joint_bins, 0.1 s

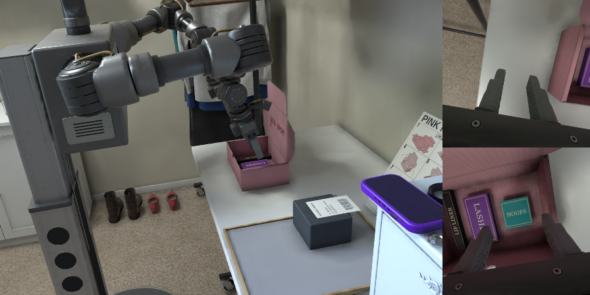R joints 97 2 -112 103 -71 -15 11, 514 -30 931, 31 -1 -95, -2 -100 0, 66. L joints 105 44 -116 123 -61 -16 -17, 502 265 967, 30 -9 -95, -6 -100 8, 30. Torso joints 772. Base. Camera 188 -1186 1491, 17 90 -41, 97 -22 -8

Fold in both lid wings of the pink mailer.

141 134 125 135 132 142 115 71 133 121 129 120 124 141 106 70 127 128 128 128
